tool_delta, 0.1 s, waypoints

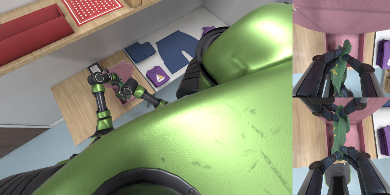R -187 728 284, -16 90 40, 82 -10 57, 0, tips 0 -7 144, 12 6 148, -12 7 148. L -247 727 371, -4 97 24, 87 -8 49, 0, tips 0 11 145, 12 -4 147, -12 -3 148. Base. Camera 1770, 0 95 31, 100 0 0

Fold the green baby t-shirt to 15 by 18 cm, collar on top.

R500498500500500500500t500522487i500478488m500478488 L500498500499501499500t500473485i500520489m500522488 B500659498
